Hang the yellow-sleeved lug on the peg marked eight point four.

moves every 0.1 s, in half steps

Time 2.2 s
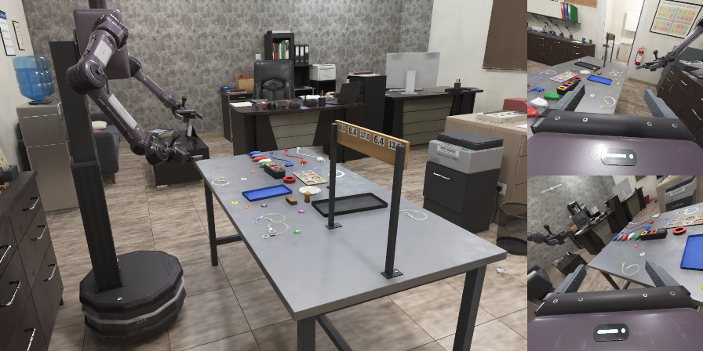C519 R418599630539519590582538456110e357514549 L399585752553507415416490447110e311514782

R498498500 L498498500
R498504500 L498504500
R498518498e502520500 L498516500e502518498
R498534500e500536500 L498534498e500536500
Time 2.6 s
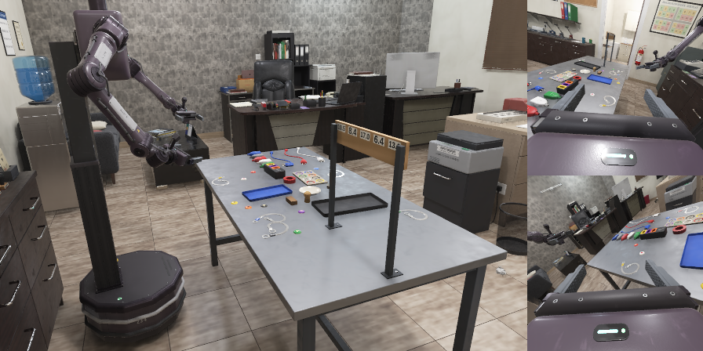C519 R418602630539519590582538456110e357516550 L399588752553507415416490447110e311516782

R498544500e500546500 L498546498e502546498
R498550500e501550504 L498550500e507550495
R498548500e501548504 L498546500e505546495
R498540500e502542502 L498538500e502542498
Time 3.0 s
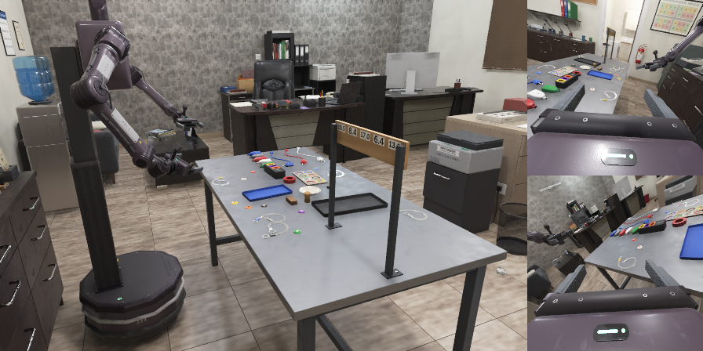C519 R418613630539519590582538456110e357526550 L399598752553507415416490447110e312526781

R498536500e500538498 L498534500e500538500
R498534500e500536498 L498534500e500536502
R498524498e501530494 L498524500e497530505
L498510500
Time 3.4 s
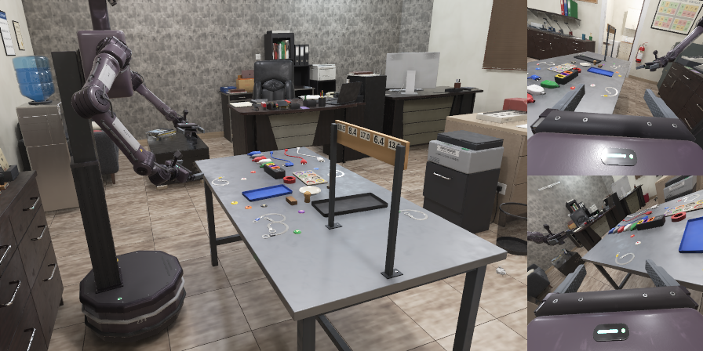C519 R418619630539519590581538456110e357534550 L399605752553507415416490447110e311534782

R498500500
hold
hold
hold
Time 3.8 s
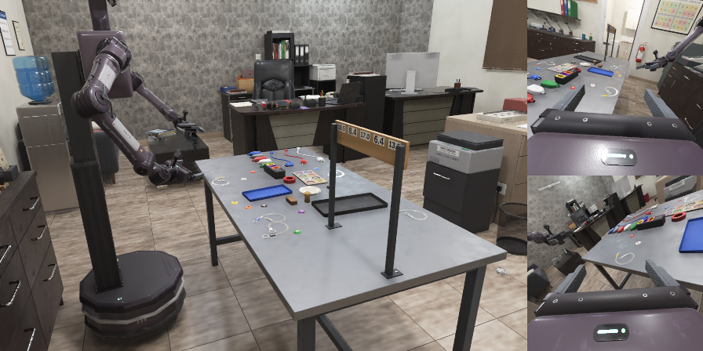C519 R418619630539519590582538456110e357534549 L399605752553507415416490447110e311534782

R501500513498500500500
R506498528494502501485
R510498547487504501500
R514498567484506500472
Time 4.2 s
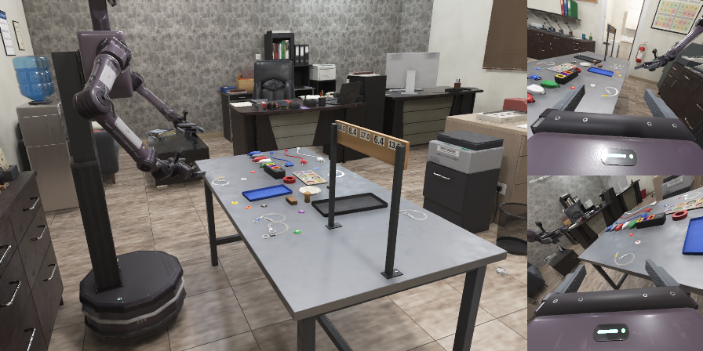C519 R419619638541525588580535452105e358534550 L399605752553507415416490447110e311534782

R518498584479508502500
R520500593475510503472
R520502595471510502500
R518506594470508504487
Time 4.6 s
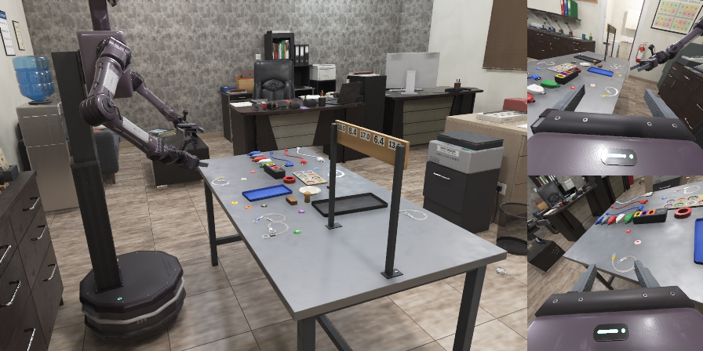C519 R424620659547541578576526441062e359541554 L399605752553507415416490447110e311534782

R516508594470508504500
R514512593470510504487
R515522589470510506500e503574580
R518532586470508506486e508574594
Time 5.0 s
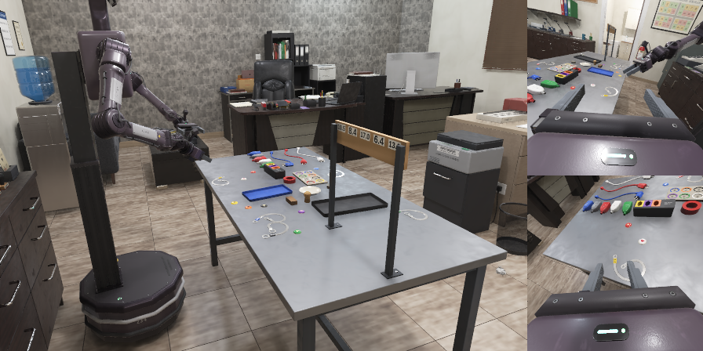C519 R428624680550559564571514431036e360556568 L399605752553507415416490447110e311534782

R522550577472506504500e517564600
R525566563472506504500e525552600
R524572548476506505500e543534585
R521568533481504504500e548520570
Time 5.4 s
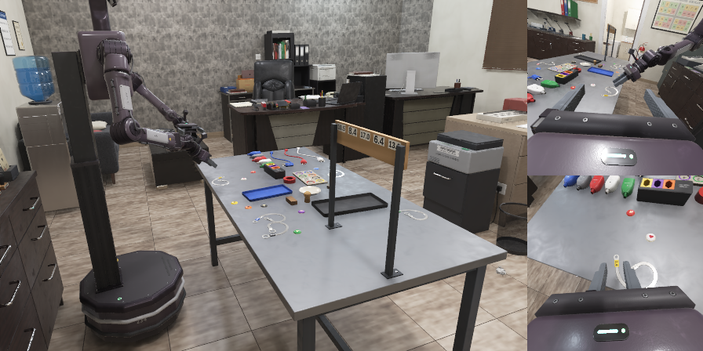C519 R433638693551571549568502427029e366567589 L399605752553507415416490447110e311534782

R518554518489502502500e541510548
R510538508496502501497e533502528
R504518501e520500513
R500504500
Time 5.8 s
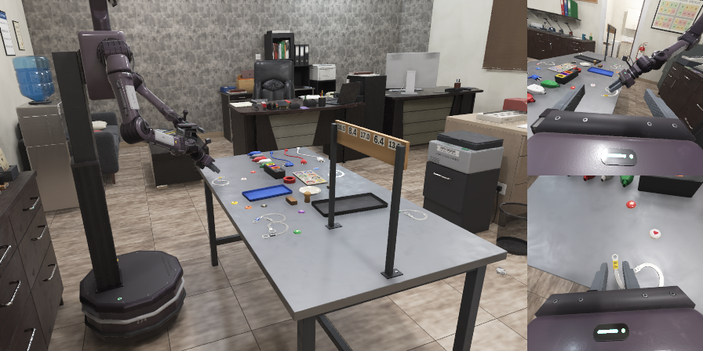C519 R436645696551573546567500426026e373568596 L399605752553507415416490447110e311534782

hold
hold
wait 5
R499498496
hold
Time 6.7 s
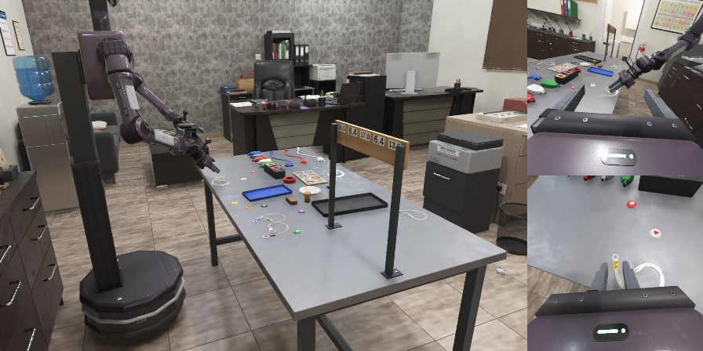C519 R435645696551573546567500426026e373568596 L399605752553507415416490447110e311534782

R499498496
hold
hold
R502506500
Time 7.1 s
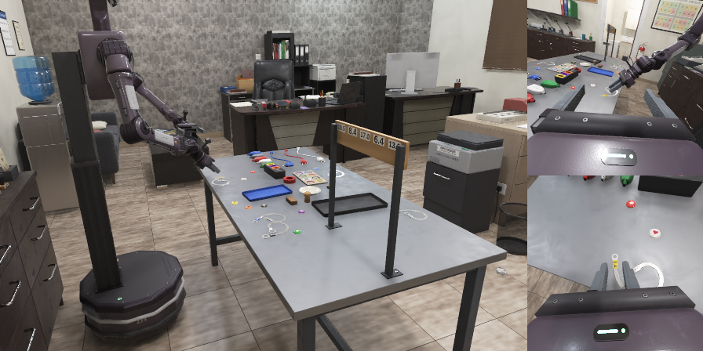C519 R436645695551573546567500426026e373568595 L399605752553507415416490447110e311534782

R507516506
R510524510502500500500
R512528511
R510526508
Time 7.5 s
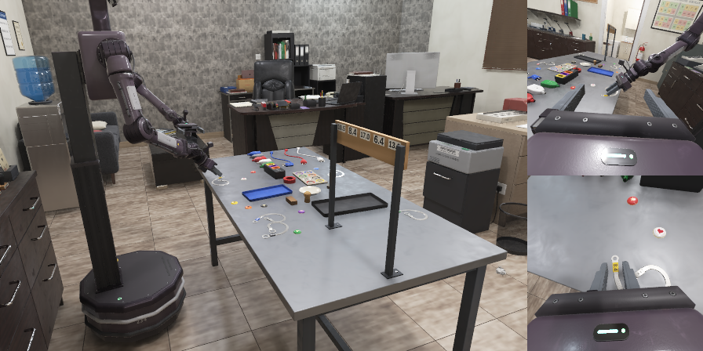C519 R438651698551573546567500426026e374569600 L399605752553507415416490447110e311534782

R507522506
R505514503
R502510500
hold
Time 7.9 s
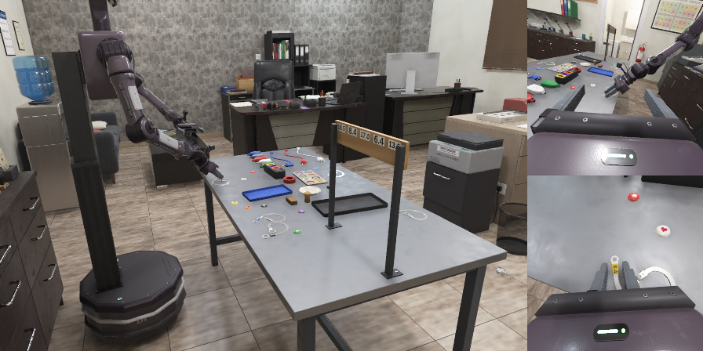C519 R439654699551573546567500426026e375569603 L399605752553507415416490447110e311534782

R500502500500500500474
hold
hold
L500498498
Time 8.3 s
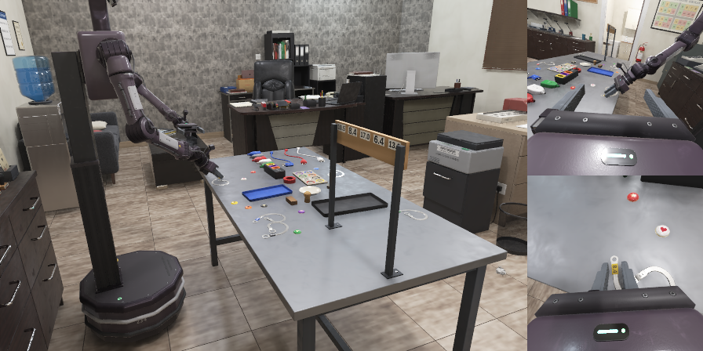C519 R439654699551573546567500426016e375569604 L399605752553507415416490447110e311534782

R500502500
hold
hold
hold
hold
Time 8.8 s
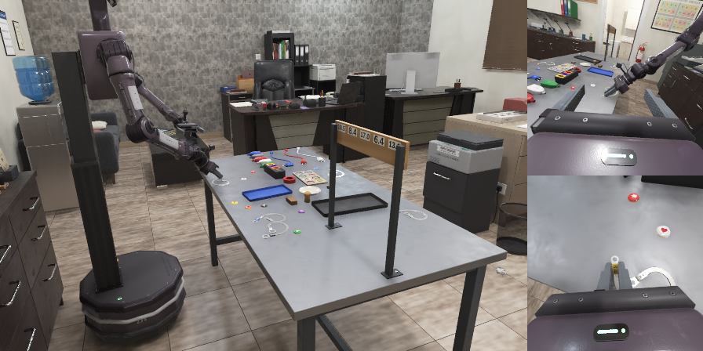C519 R439654699551573546567500426011e375569604 L399605752553507415416490447110e311534782

R499490496
R499478494
R504460493506496501500
R502448490512494501500
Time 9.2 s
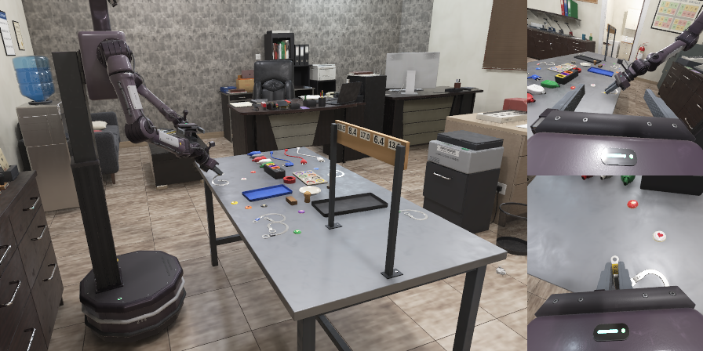C519 R440648698549572549569502427011e375568600 L399605752553507415416490447110e311534782

R503434488518492502500e498488452
R503422488522490503500
R505408487526488504500
R505400485530486503500
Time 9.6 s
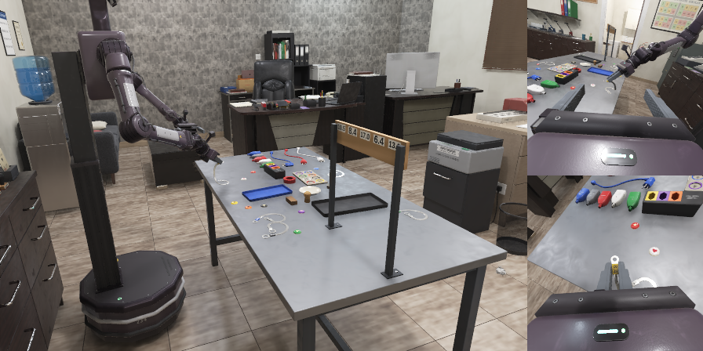C519 R441630696543563564574516434011e376565587 L399605752553507415416490447110e311534782

R506396483534484503500
R506398481534482505500
R507400479534482505500e514466454
R507400477534482505500e511468459
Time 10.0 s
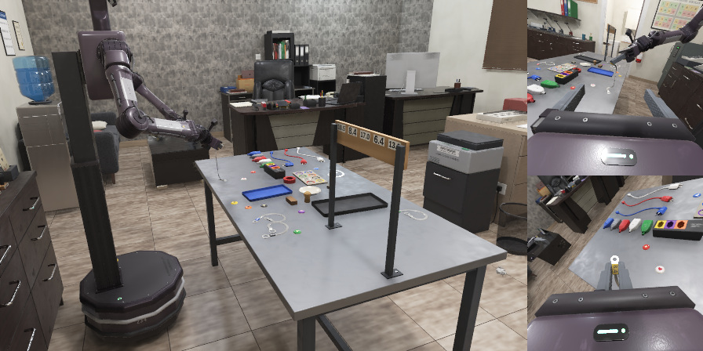C519 R442608692532546583580534450011e378557574 L399605752553507415416490447110e311534782

R508402475533482507500
R510402472531482507500
R514406466532482505500
R518412457532482505500
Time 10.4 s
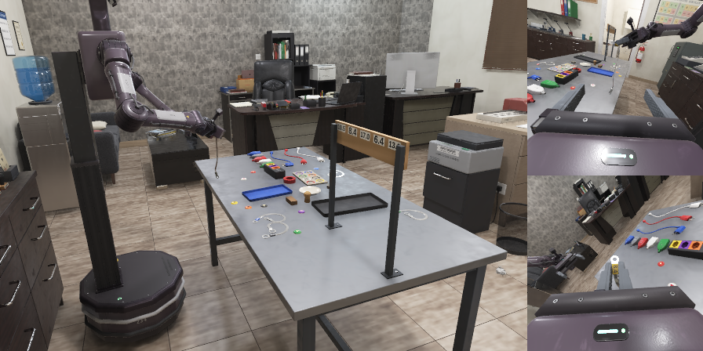C519 R445587685518526595583547471011e382549566 L399605752553507415416490447110e311534782

R527424444531480507500
R533434434531480507500
R541438427531480507500
R544442424531480507500
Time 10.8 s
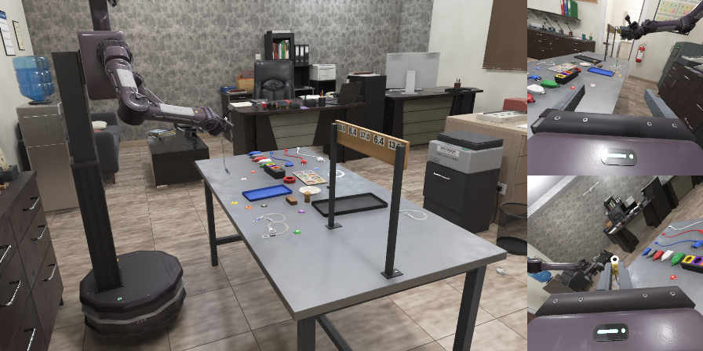C519 R453573670502504600583556496011e386542562 L399605752553507415416490447110e311534782

R541448427527482506500
R535456436521486505500
R525468454516490503500
R515478470510494500500
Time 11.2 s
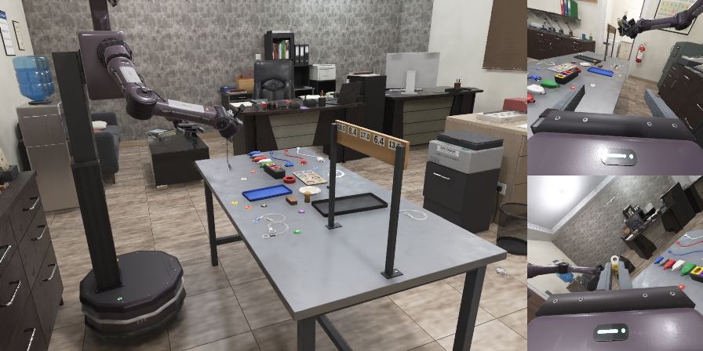C519 R460565658493490599580559512011e393537563 L400605752553507415416490447110e311534782

R503490486506496499500
R499496496502498500500
R498498500
hold
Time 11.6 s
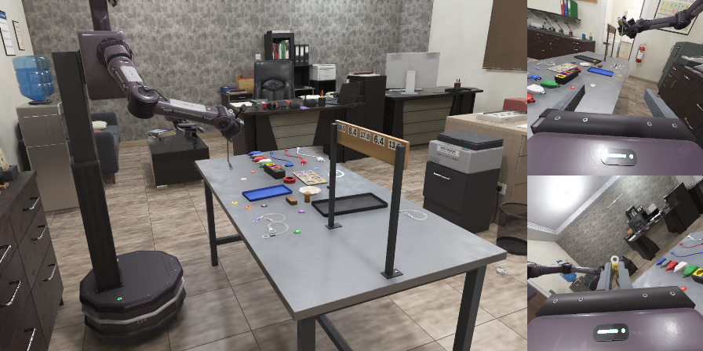C519 R461564657491488599580559514011e395537563 L399605752553507415416490447110e311534782

hold
hold
R496498501
hold
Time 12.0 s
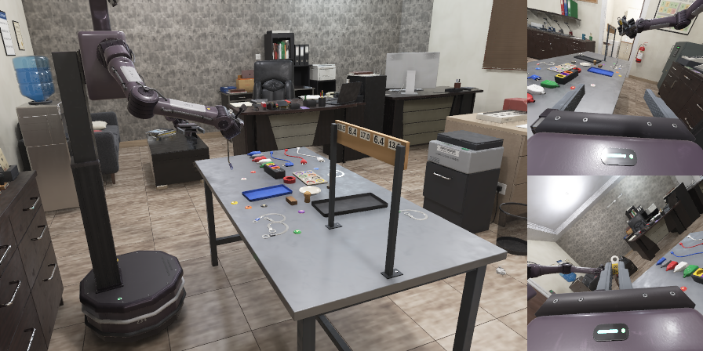C519 R461564657491488599580559514011e394537563 L399605752553507415416490447110e311534782

R496498501
hold
hold
hold
hold
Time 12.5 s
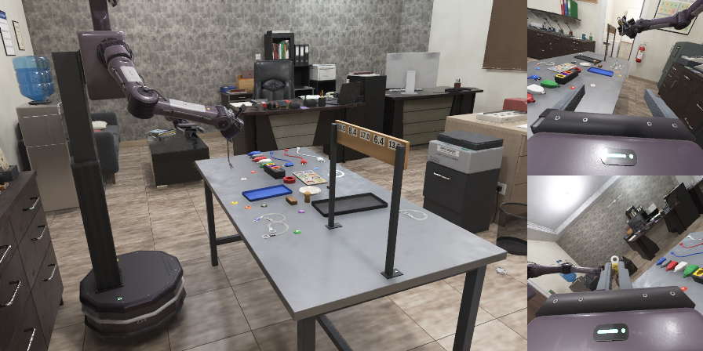C519 R461564657491488599580559514011e394537563 L399605752553507415416490447110e311534782

B500497500
B500494500
B500490500
B499487500
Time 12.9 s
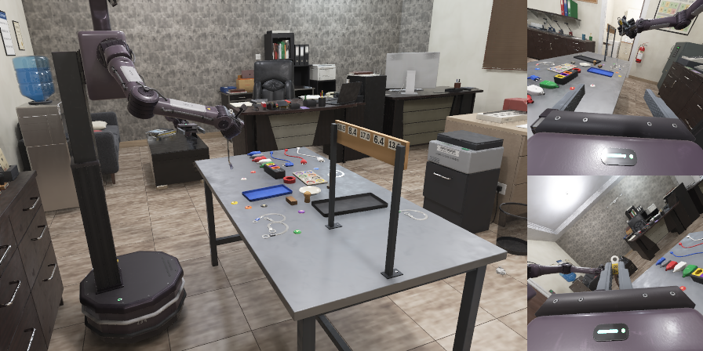C519 R461564656491488599580558514011e395537561 L400605750553507415416490447110e312534780

B499483500
B499480500
B499476500
B499473500
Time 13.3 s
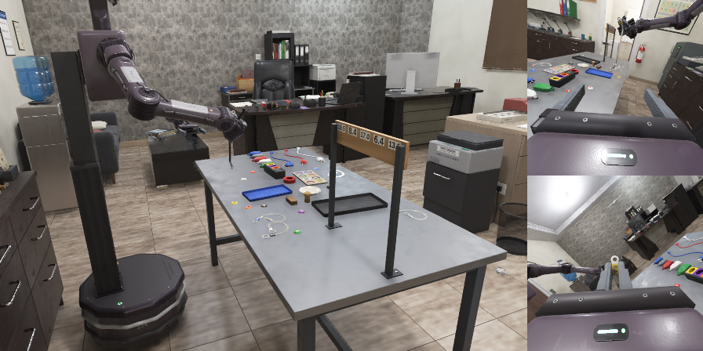C519 R465564647491488599580558514011e399537553 L404605742553507415416490447110e315534772

B499470500
B499466500
B499463500
B499461500
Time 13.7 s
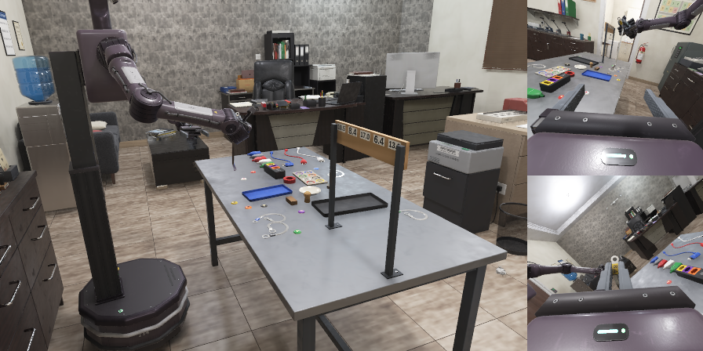C519 R471564634491488599580558514011e404537540 L409605728553507415416490447110e321534759

B499458500
B498454500
B498452500
B498450500
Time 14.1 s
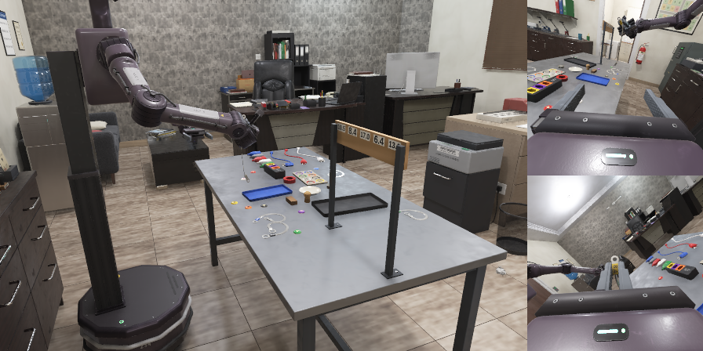C519 R478564616491488599580559514011e412537521 L417605710553507415416490447110e329534740

B499447500
B499445500
B498443500
B498441499
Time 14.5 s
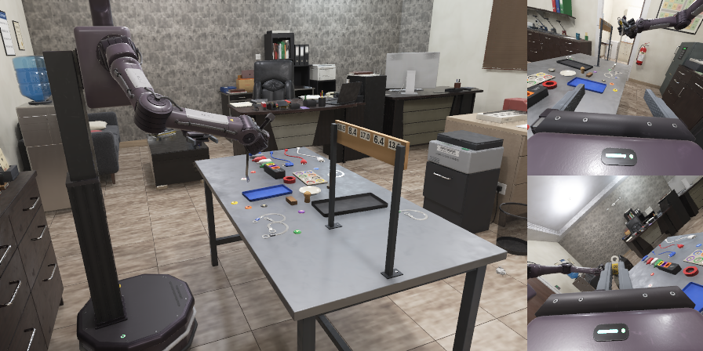C519 R488564594491488599580559514011e422537499 L427605688553507415416490447110e338534718

B498439499
B498438500
B497436500
B497435500
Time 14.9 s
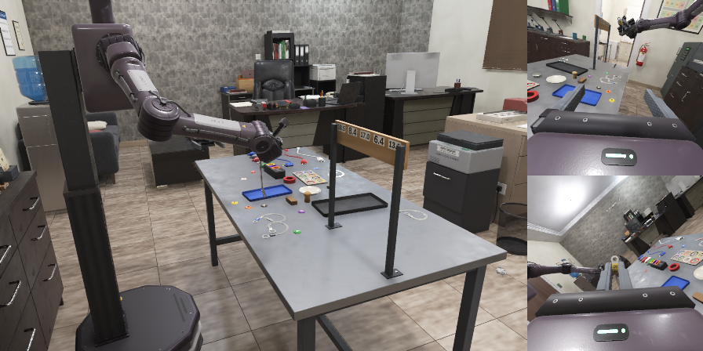C519 R499564568492488599580559514011e432537474 L438605662553507415416490447110e349534693

B498434500
B498433500
B498432500
B498431500
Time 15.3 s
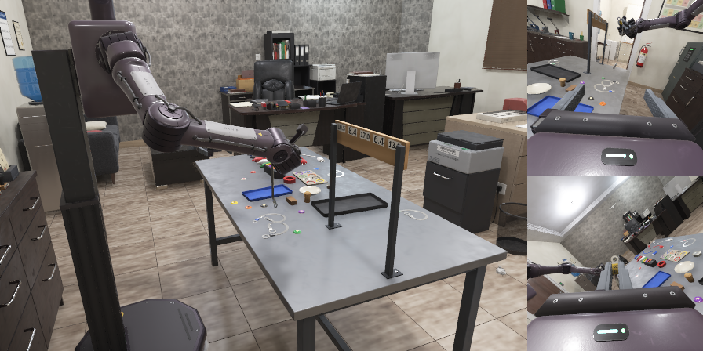C519 R510564541492488599580559514011e444537447 L449605635553507415416490447110e361534666

B498431500
B497431500
B497431500
B498432500
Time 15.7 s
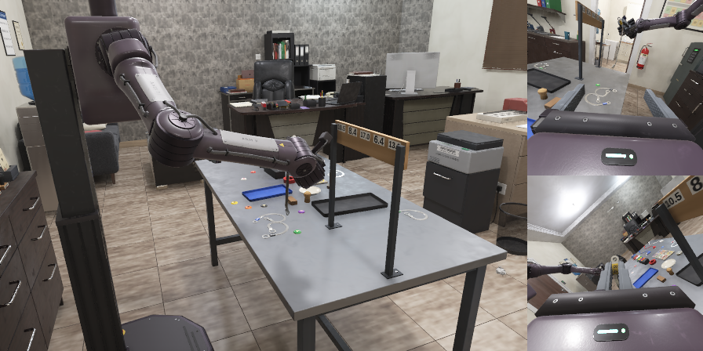C519 R522564513492488599580559514011e456537419 L461605607553507415416490447110e373534638

B498432500
B498432500
B498433500
B498434500
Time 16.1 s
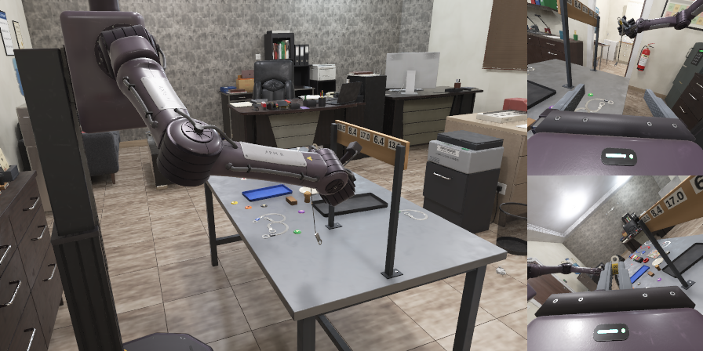C519 R534564485492488599580559514011e468537391 L473605580553507415416490447110e385534610

B497435500
B497436500
B498438499
B498440499
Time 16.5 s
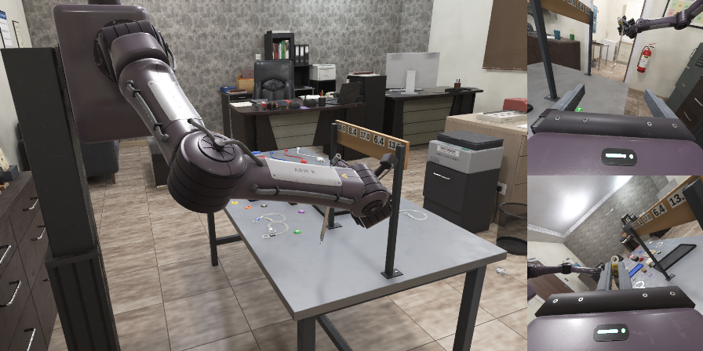C519 R545564459492488599580558514011e479537365 L484605553553507415416490447110e396534584

B498441500
B498443501
B499445500
B499448500
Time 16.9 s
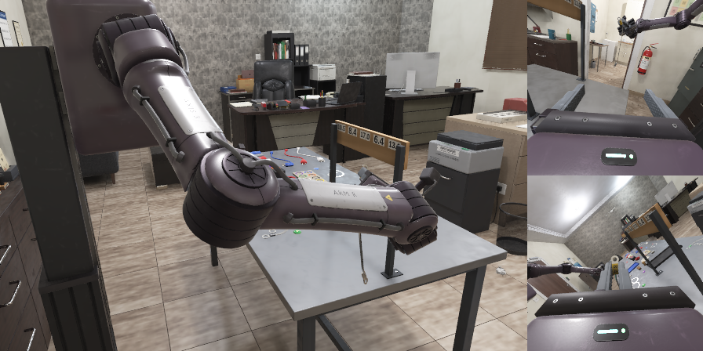C519 R555564436492488599580559514011e489537342 L494605530553507415416490447110e406534561

B498450500
B498453500
B498455500
B499458500
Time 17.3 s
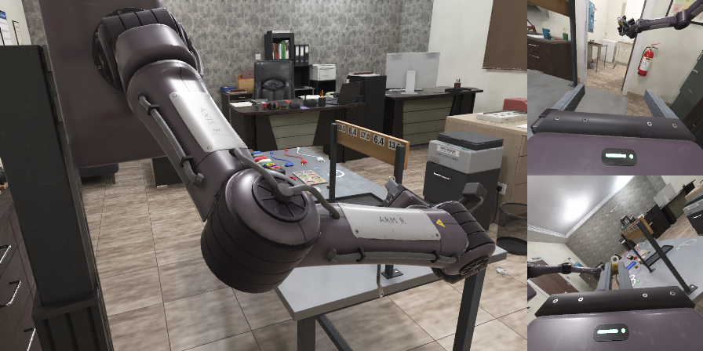C519 R564564416492488599580559514011e497537322 L503605511553507415416490447110e414534542

B499461500
B499464500
B499467500
B499470500
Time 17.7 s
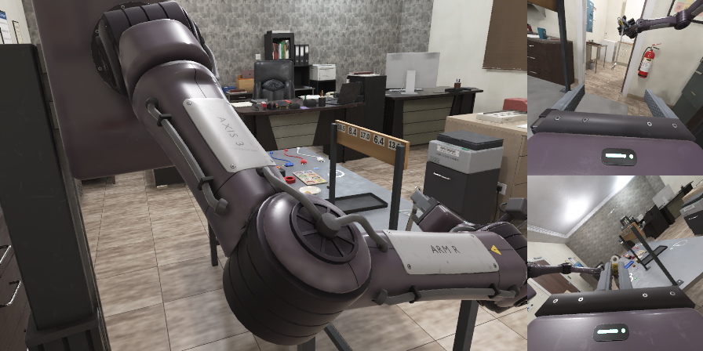C519 R570564401492488599580559514011e504537308 L509605496553507415416490447110e420534527

B499473500
B499477500
B499481500
B499484500
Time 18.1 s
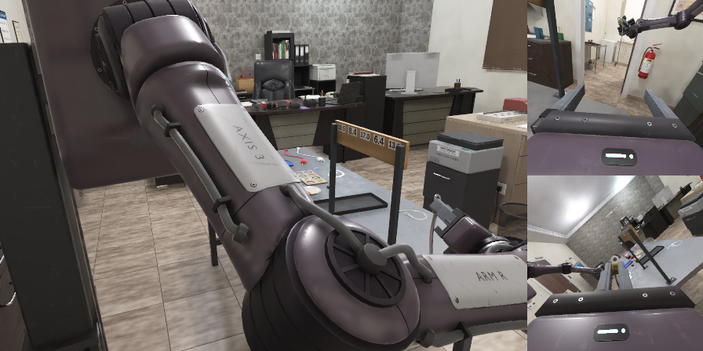C519 R574564391492488599580559514011e508537298 L513605486553507415416490447110e425534517

B499487500
B500490500
B500494500
hold
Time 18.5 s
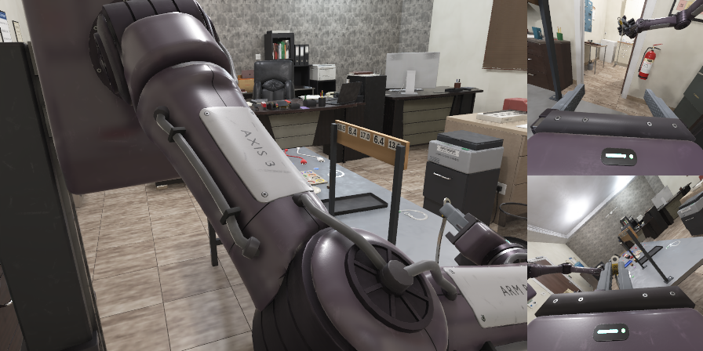C519 R576564387492488599580559514011e509537294 L515605482553507415416490447110e426534513

B501498503
B502493508
B504487514
B506482519
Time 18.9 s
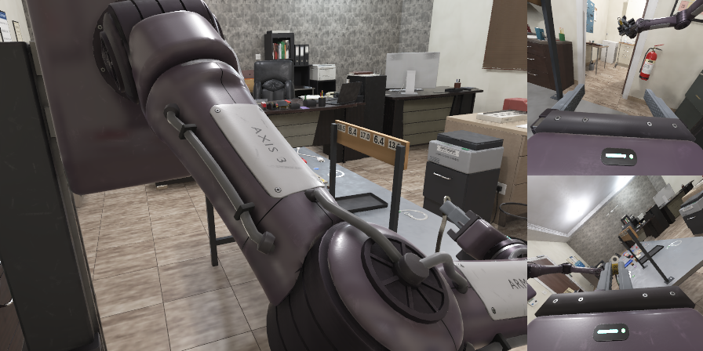C519 R577564390489489599580558515011e514537293 L514605482555507417417490445110e425534510

B508478525
B509473531
B511468536
B512464541
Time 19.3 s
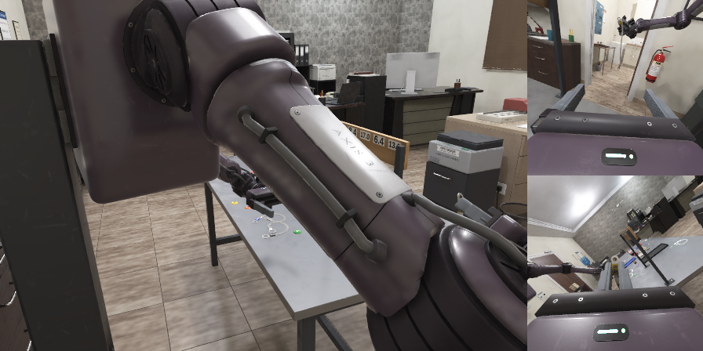C519 R586564394480488597578558523011e531537292 L514605480562507422423490438110e423534501

B514460546
B516456550
B517453554
B518450558
